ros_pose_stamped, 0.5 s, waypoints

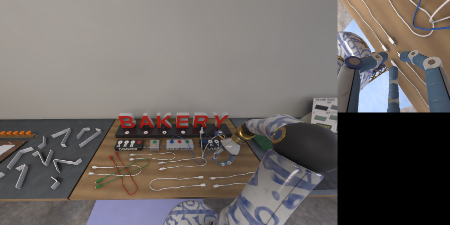R 385 -124 139, -13 51 -85, 23 -82 -52, 25, tips 0 -20 146, 18 11 146, -18 10 146. Base. Camera 28 150 714, 82 -2 -58, -2 -100 0
pose: {position: {x: 0.3847, y: -0.1244, z: 0.1386}, orientation: {x: -0.954, y: -0.128, z: 0.032, w: 0.270}}
gripper: {position: 0.0248}
thumb: {thumb_x: 0.0000, thumb_y: -0.0202, thumb_z: 0.1461}
index: {index_x: 0.0178, index_y: 0.0105, index_z: 0.1462}
middle: {middle_x: -0.0177, middle_y: 0.0099, middle_z: 0.1465}
base: {forward: 0.0000, left: 0.0000, turn_left: 0.000}

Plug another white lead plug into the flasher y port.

pose: {position: {x: 0.3478, y: -0.1878, z: 0.0659}, orientation: {x: -0.911, y: -0.040, z: 0.019, w: 0.411}}
thumb: {thumb_x: 0.0000, thumb_y: -0.0198, thumb_z: 0.1459}
index: {index_x: 0.0175, index_y: 0.0103, index_z: 0.1462}
middle: {middle_x: -0.0169, middle_y: 0.0093, middle_z: 0.1458}
base: {forward: 0.0002, left: 0.0000, turn_left: 0.000}
